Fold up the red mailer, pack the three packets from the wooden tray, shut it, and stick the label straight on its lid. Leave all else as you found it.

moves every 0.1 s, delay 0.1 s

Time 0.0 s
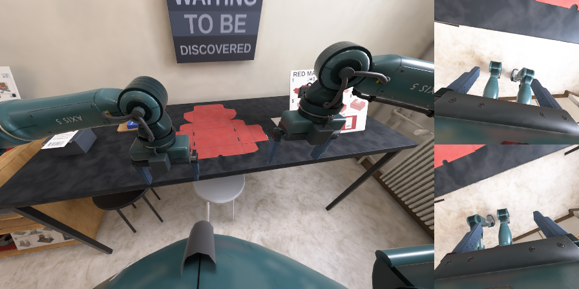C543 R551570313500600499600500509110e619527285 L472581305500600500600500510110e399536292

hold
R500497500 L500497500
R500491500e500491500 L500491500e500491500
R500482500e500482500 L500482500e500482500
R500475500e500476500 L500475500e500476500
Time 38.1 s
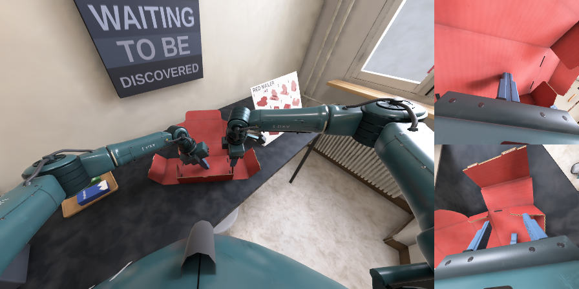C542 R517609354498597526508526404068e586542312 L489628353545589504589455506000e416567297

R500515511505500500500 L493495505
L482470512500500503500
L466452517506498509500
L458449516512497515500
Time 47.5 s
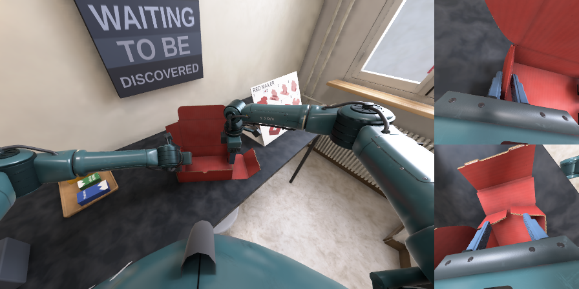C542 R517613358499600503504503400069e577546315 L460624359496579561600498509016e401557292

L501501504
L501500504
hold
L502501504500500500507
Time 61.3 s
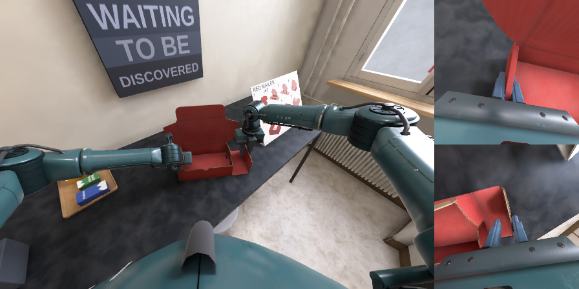C543 R533617363499600500599501513023e584545312 L458626359490581558599501514009e403558292

R490503499502500489500
R490502499501500492500
R494502499501500496500
R499500500500500500500
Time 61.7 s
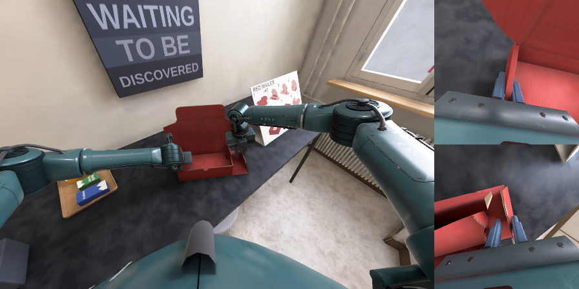C543 R529618363515599502598485513023e575544314 L458626359490581558599501514009e403558292

R513492502499500507500
R526484504498500513500
R536480506497500517500
R537482506497500518478
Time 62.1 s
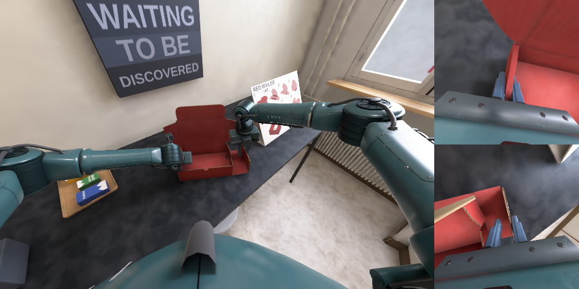C543 R534615363507600501599493513023e582543312 L459626359490581558599501514009e403557292

R530491503497505514500
R522499500497509510500
R517504498497511507500
R515504498497511506500
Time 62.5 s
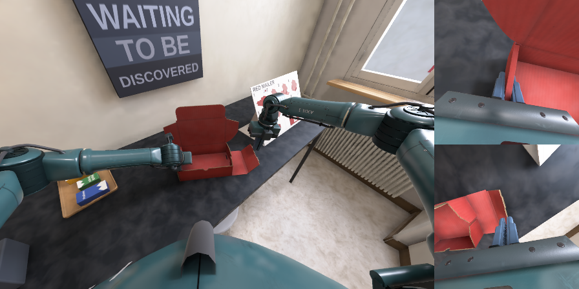C543 R546611364486599498599514507000e597543306 L459626359491581558599501514009e403557292

R509502499498508504500
hold
hold
R501501500
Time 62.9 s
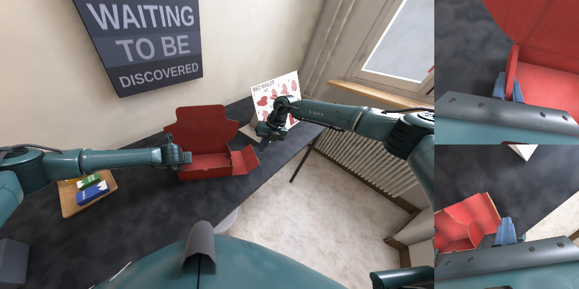C543 R550611364480598498598520496000e601545303 L459626359491581558599501514009e403557292

R501503500
R500514499500500501500
R499527498499500503500
R500533498499500504500e498513500
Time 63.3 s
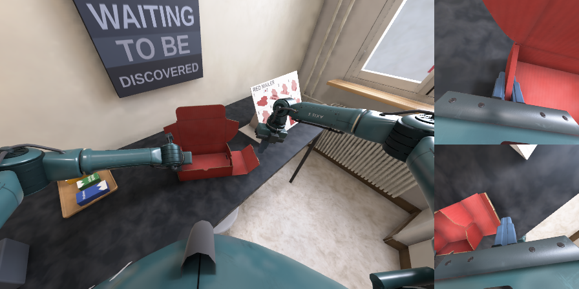C543 R550615363479598497598521496000e601546303 L459626359491581558599501514009e403557292

R498532498499500504500
R487521497499500507500
R475510496499500510500
R469502496499500512500
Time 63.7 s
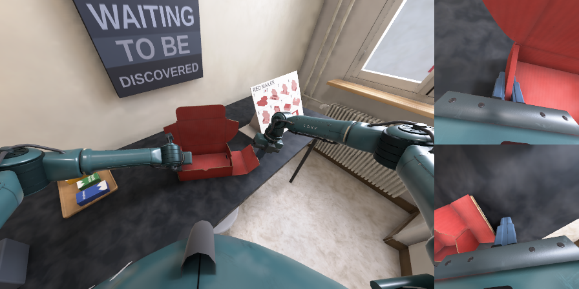C543 R547626362470595496595529495000e599552303 L459626359491581558599501514009e403558292

R470501496499500511500
R480496497499500507500
R490490498500500503510
R493484499500498501509
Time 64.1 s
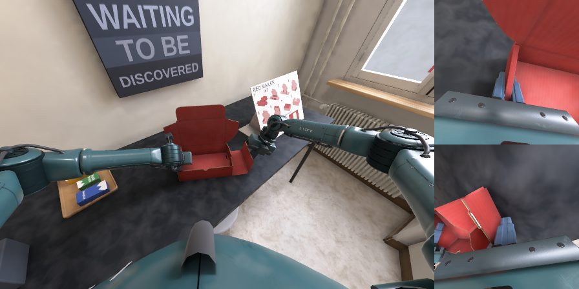C543 R538625361459591495591541495000e598555303 L458626359491581558599501514009e403557292

R492483499501497501518
R489483499502496501500
R488484498502495501520
R485485498502495501500
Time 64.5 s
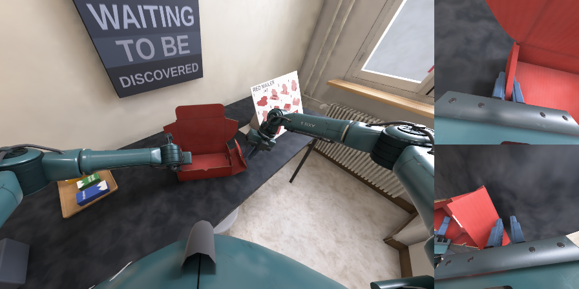C543 R535618361459591495591541500021e599553304 L458626359490581558599501514009e403558292

R483488498502495500507
R482491498502495500500
R480493497502495500500
R480496497502495500500
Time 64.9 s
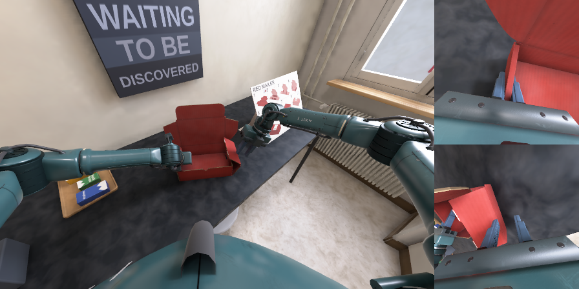C543 R528613360458591495590542507033e597550305 L458626359490581558599501514009e403558292

R480498497501496500500
R481500497
R483502498500499500500
R484504498
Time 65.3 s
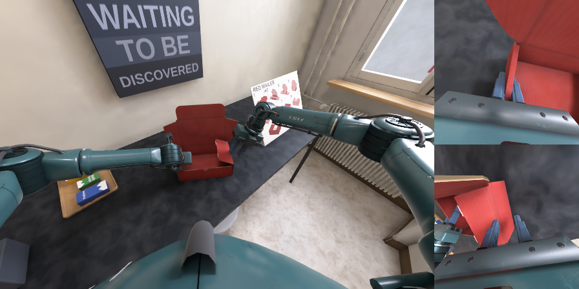C543 R521612359458591495590542511032e593550307 L458626359491581558599501514009e403557292

R484505497
R486506497e492499504
hold
R499504500
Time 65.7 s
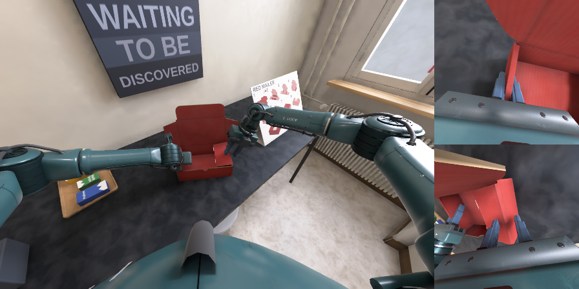C543 R516612359458591495590542512033e590550309 L458626359491581558599501514009e403557292

hold
R499503500500500499500
R496504501501500496500
R493506502503501493500
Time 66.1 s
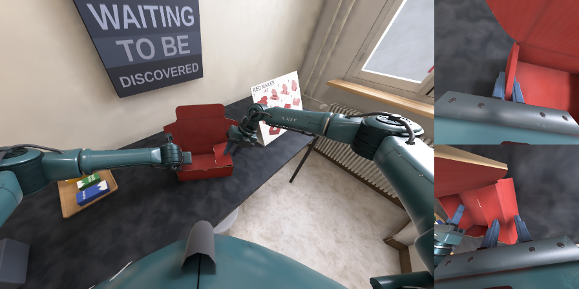C543 R515613359459591495590542512033e590550309 L458626359491581558599501514009e403557292

R494514507513504488500
R497520513524507485500
R498520516531507485500
R497518516534506488500
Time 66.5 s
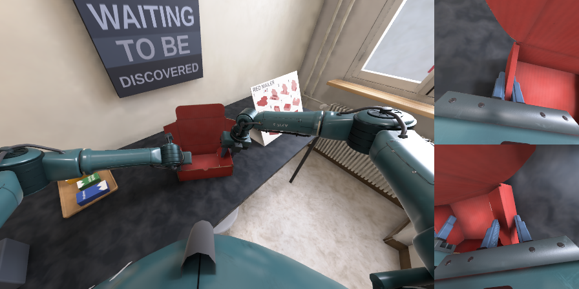C543 R513618362476595518597522513033e586547311 L458626359490581558599501514009e403558292

R496513515533504492500
R497510515529502496467
R501506511519501497500
R505504506508500497500
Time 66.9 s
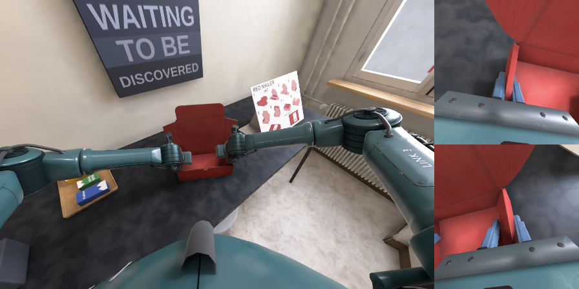C543 R513623368489580558599504513028e582547312 L458626359490581558599502515009e403558292

R505501504502500497500
R502500502500500498500
R499499502
R499498502
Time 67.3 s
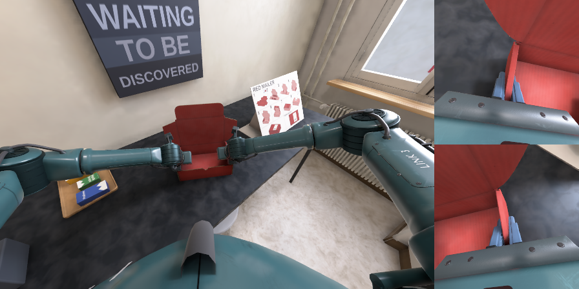C543 R515623368492579561599500513010e582548312 L458626359489581558599502516009e403558292

R499498502500500500500
R498499501500500500507
R498503501
R498508501
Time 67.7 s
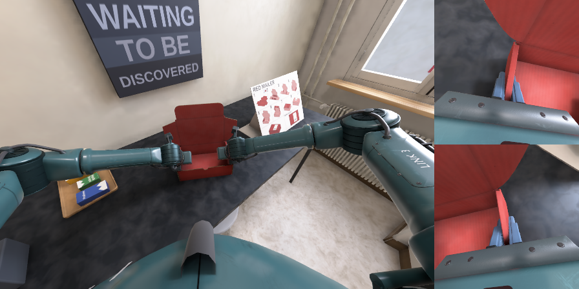C543 R515623368492579561599499513010e582548312 L458626359489581558599502516009e403558292

R499512501500500500505
R499516501
hold
R498514500
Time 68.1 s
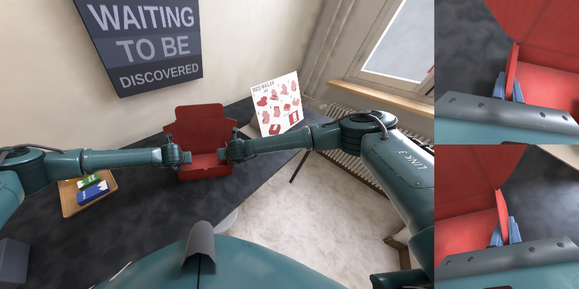C542 R515624369493578562599499513010e582549313 L458626360489581558599502516009e403558293

hold
hold
R498513500499500500507
hold
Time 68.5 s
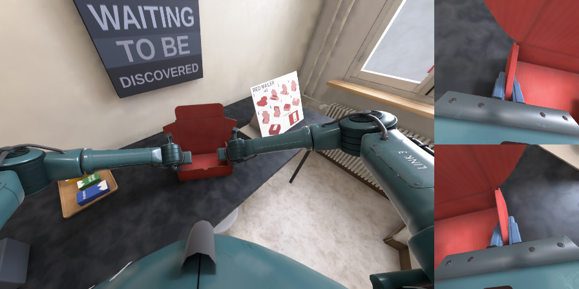C542 R515624369493578562599499513009e582549313 L458626360489581558599502516009e403558293

hold
hold
R498515501
R498518501
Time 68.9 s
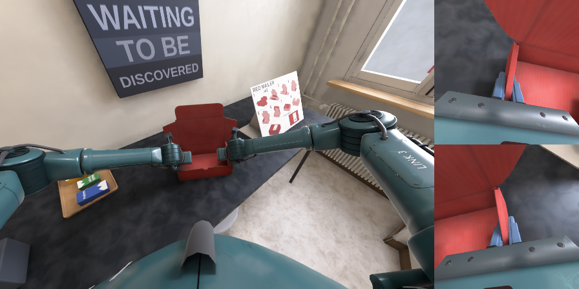C543 R515625369493579561599499513009e581549313 L458626360489581558599502516009e403558293

R498519501500500501500
R498519501501500500510
R500519501502500496508
R502519502502500492500
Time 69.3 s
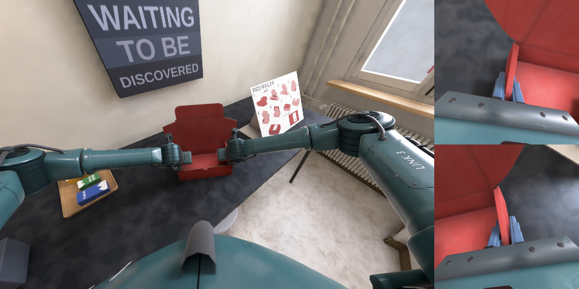C542 R515626369493579560599499513019e581550313 L458626360489581558599502516009e403558293

R502519502503500493500
R501520502503501496500
hold
hold
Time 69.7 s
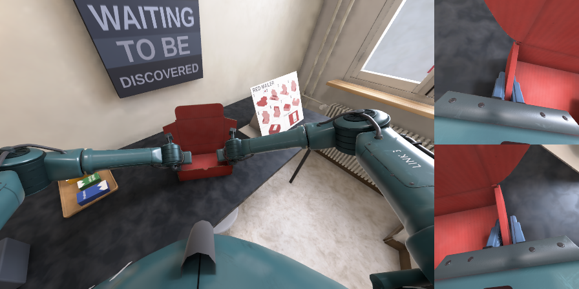C542 R515626369497580560599492515018e579549314 L458626360489581558599502516009e403558293

hold
R500517502504502500482
R498507502503502504500 L502500500
R496498502502502507500 L502498500
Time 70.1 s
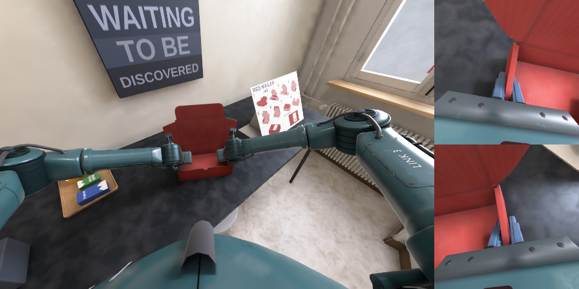C542 R515626369496580559599494515012e579549313 L458626360489581558599502516009e403558293

R497496502503501505500
R497496502504501502500
R498497502
hold
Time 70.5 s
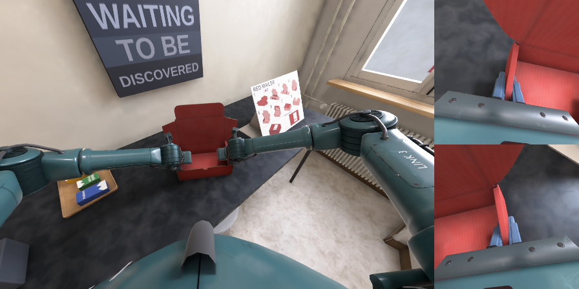C543 R515625368493580560599499513009e582549312 L458625359489580559599502516009e403557292

hold
hold
R502498491502502501500 L505501491498503500500
R505498482502503501500 L507501484498504500500
R505498480501503501500 L508500482498505500500
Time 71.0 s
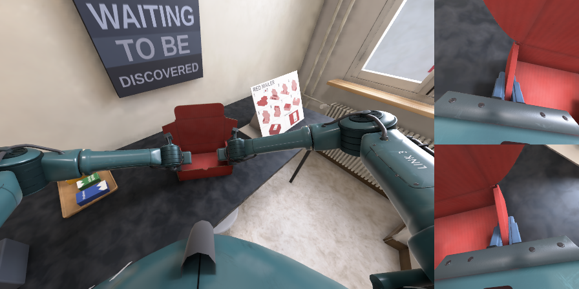C543 R515625367493579560599499512009e582549312 L458625358489580560599502515009e403557292

R504498484501502501515 L506501486498504500515
R502498492 L505500491
R500497497501501500500
R501499500 L500499500
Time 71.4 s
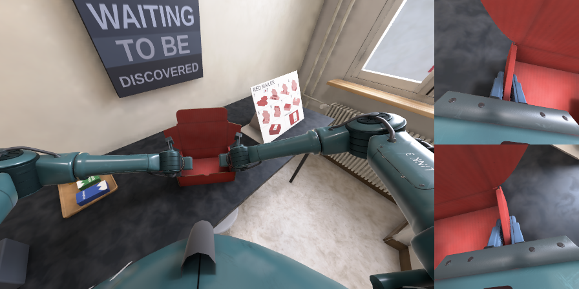C543 R517625360494579561600500509020e585549311 L461625353492580559599502511019e401558291

hold
hold
hold
hold
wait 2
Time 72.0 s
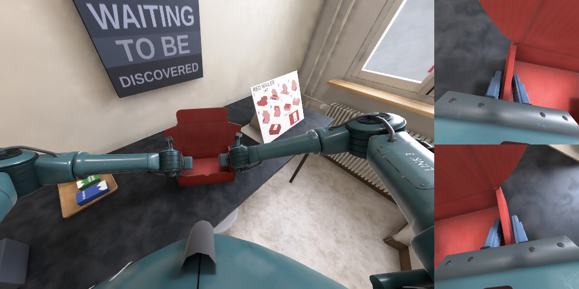C543 R517624360495579561600499509024e585549311 L461625353492580559599502510024e401557291

hold
L499498500
R500500500
L499498500
hold
L500500500
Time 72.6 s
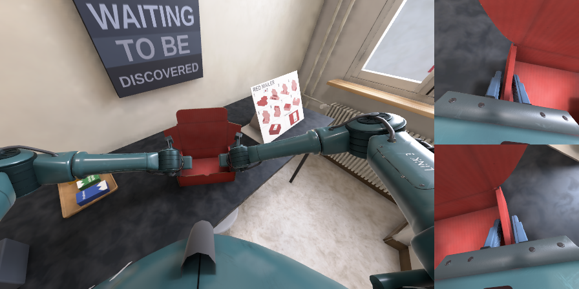C543 R517624360495579561600499509024e585549311 L460624353492581559599502510024e401557291

hold
R500487496 L500485495
R501467490 L500460487
R505453487498500500500 L490448481
R510451487495500499511 L474456478500500500540
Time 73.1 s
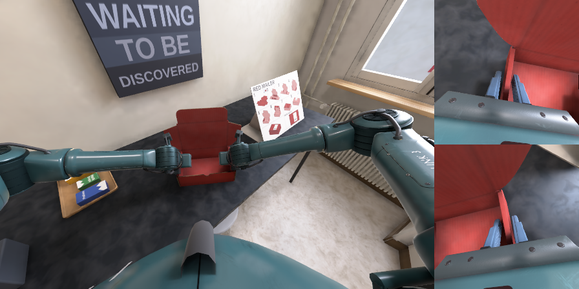C543 R517618358495579561600499509024e587546310 L460617350492580559599502510024e399553290

R521458492485500497500 L457472480498492497540
R532466497472500495500e523489488 L446487483497478492540
R541470500463500495500e516499491 L439497489496466489532
R545474500458499495500 L435504495494458486500
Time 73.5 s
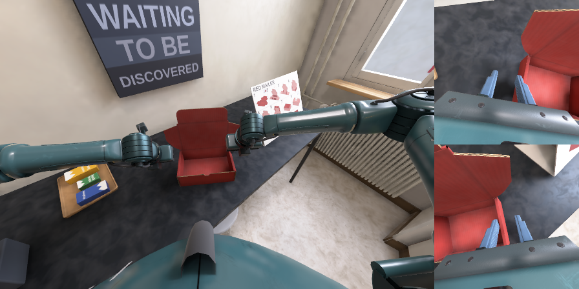C543 R525600354498590544600498509035e595536307 L445604342489582557597497523043e386546279

R534478500467498497500 L434506501494454484500
R516488499482499499500 L434507503494453484500
L435506504494453485500
R501501500 L434506504494453484500e493498488
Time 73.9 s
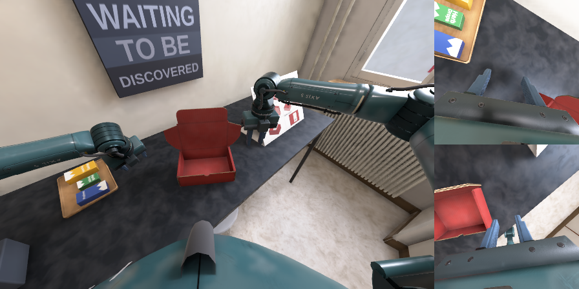C543 R538592353500600501599500512035e596534306 L418606341477590538562483577066e378547269

L435507504494453484500e495496492
L435506504494454485500e498498497
L435506504494454485500e501504501
L436506505495455485500e504504506
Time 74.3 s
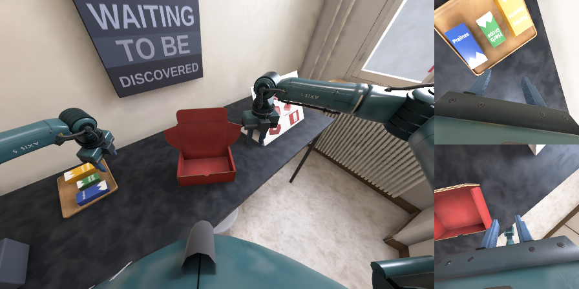C543 R538592353500600500599500512035e596534306 L391608342481597515495484599066e376546265

L441506504495460487500
L446505504497470490500
L451504503498479493500
L465503502499487496500
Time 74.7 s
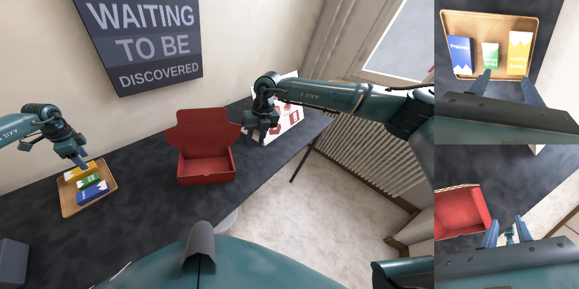C543 R538592353500600500599500512035e596534306 L366610344497600501440497580066e378548269

L485502501499495499500
R500500500
hold
L499501500500500501500
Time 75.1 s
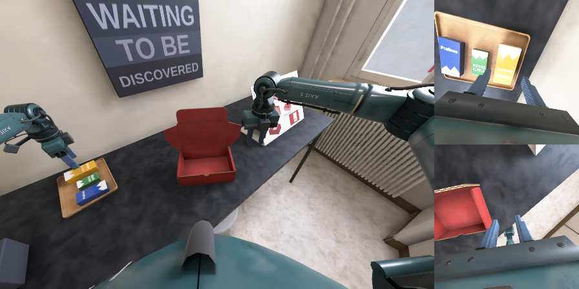C543 R538591353500600500599500512035e596534306 L357611344501600500431501572066e382548274

L499512499
L500528496500499500500
L500535496
L500530497
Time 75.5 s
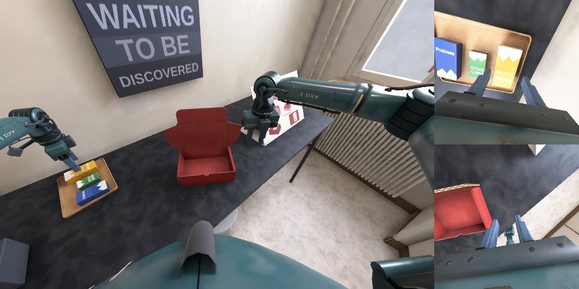C543 R538591353500600500599500512035e596534306 L357616343500600500431500572066e382551274

L501519500
L500511500
L500506500
L500502500
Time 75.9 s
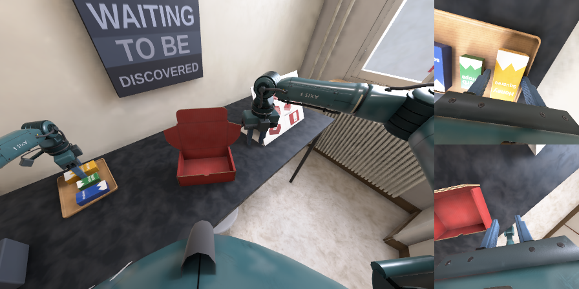C543 R538591353500600500599500512035e596534306 L357625343501600500430501572066e383555275

hold
L500502500500500500475
hold
hold
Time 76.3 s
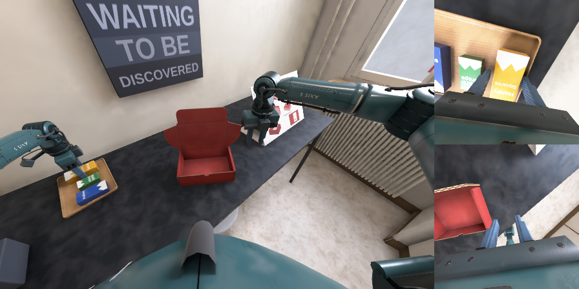C543 R538591353500600500599500512035e596534306 L357626343500600500430500572065e383555275

hold
hold
hold
L504476499
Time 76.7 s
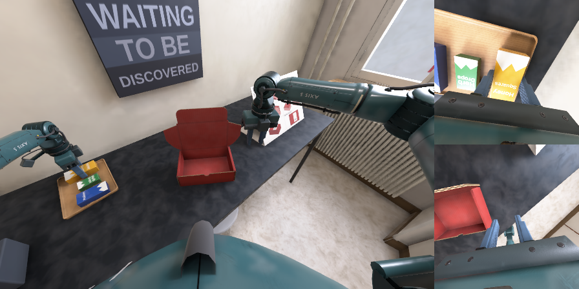C543 R538591353500600500599500512035e596534306 L357626343500600501430499572051e383555275

L510454499499502500500
L528454499500513500500
L548472497500526500500
L560486496500535500500
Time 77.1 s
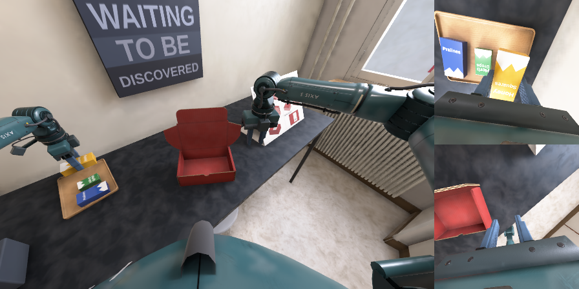C543 R538591353500600500599500512035e596534306 L365611342500600500440500580051e379549271

L563491496499538499500
L564494496499540499500
L565494497500541499500
L564494497500540499500
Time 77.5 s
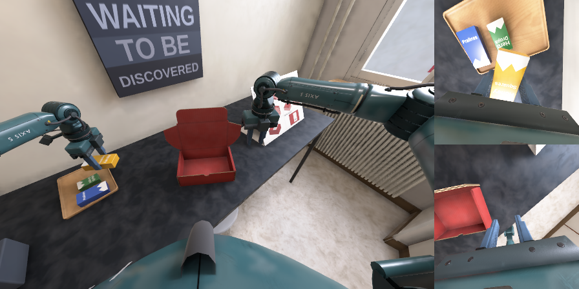C543 R538591353500600500599500512035e596534306 L391608341500600500491500600051e377548268

L565493497500540499500
L564493497500540500500e513498519
L564493497500541500500e516496522
L564494497500540500500e520498525
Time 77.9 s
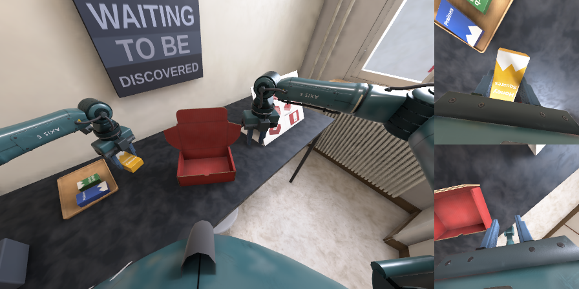C543 R538592353500600500599500512035e596534306 L418605340500600500547500588051e381548274

L564495498499540500500e525500528
L563497503500540500500e530501530
L563499508500540499500e536501532
L563501512500537499500e540501531
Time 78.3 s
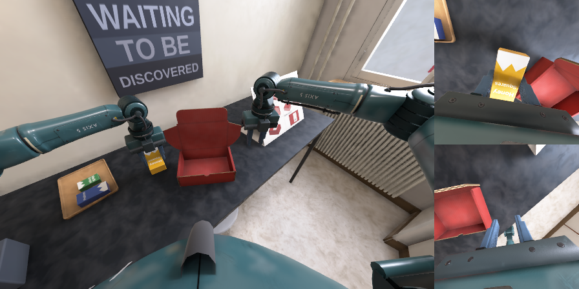C543 R538592353501600500599499512035e596534306 L444604341500600500588500547051e392548285

L563502513500532500500
L560505515500519500500
L552508516
L531506511
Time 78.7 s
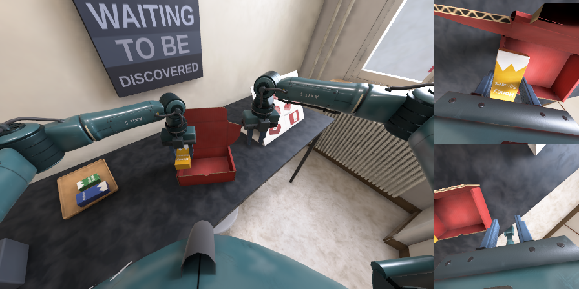C543 R538591353500600500599500512035e596534306 L470605347500600499599500511051e411548298

L511502504
hold
hold
hold
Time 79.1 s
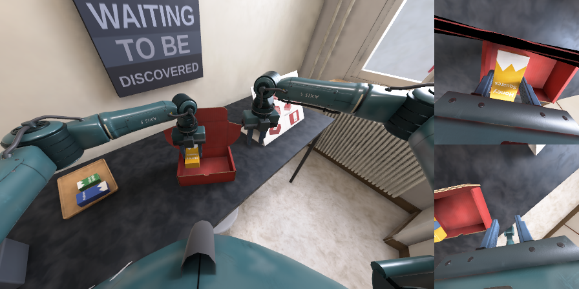C543 R538591353500600500599500512035e596534306 L475606349500600500599500512051e418549301

hold
L499515500
L500529500
L500537500
L500534500
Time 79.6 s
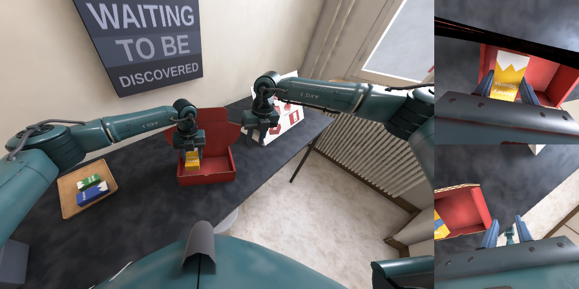C543 R538591353500600500599500512035e596534306 L475612349500600499599500512051e419552301

L500527500
L501519500
L500512500
L500507500501500500510
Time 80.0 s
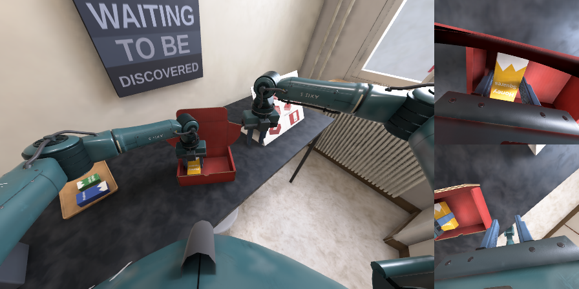C543 R538591353500600500599500512035e596534306 L475624349500600499599500512051e420557300

L500503500501500500507
hold
hold
hold
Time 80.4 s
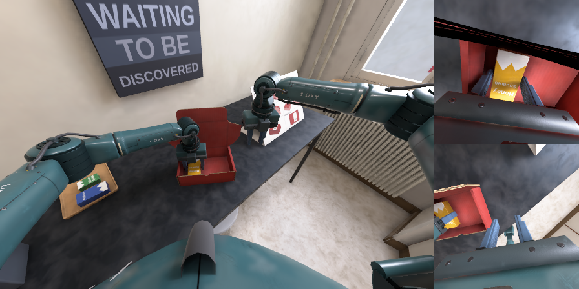C543 R538591353500600500599500512035e596534306 L475626349500600500599500512058e420558300

hold
L500475500
L497451499
L487444493
L475456484499498500504
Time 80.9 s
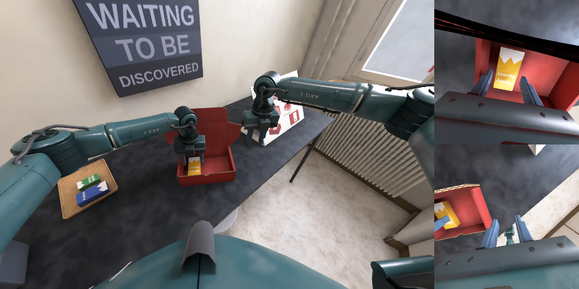C543 R538591353500600500599500512035e596534306 L474613348500600501599500512058e418553301

L461475476499486500500
L452490470499472500500
L447498466499461500500
L446499466499455500500
